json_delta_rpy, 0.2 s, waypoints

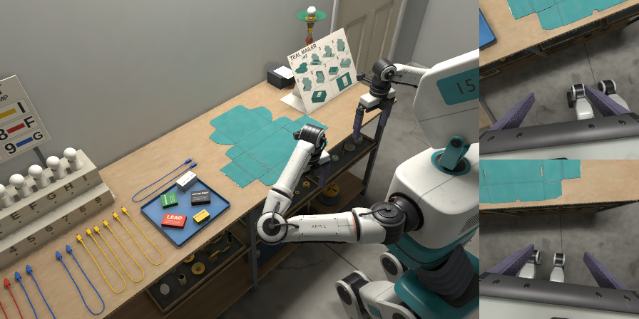R 430 -88 946, 0 0 -100, 0 -100 0, 128. L 340 278 892, 0 0 -100, 0 -100 0, 128. Base. Camera -292 837 1858, 65 -32 -69, -49 -87 -6

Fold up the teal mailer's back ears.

{"right": {"position": {"x": 1.6, "y": 0.3, "z": -0.9}, "rotation": {"roll": 0.0, "pitch": 0.2, "yaw": 0.0}}, "left": {"position": {"x": 1.4, "y": 0.2, "z": -0.9}, "rotation": {"roll": 0.0, "pitch": 0.2, "yaw": 0.0}}, "base": {"forward": 30.6, "left": 0.4, "turn_left": 1.9}}
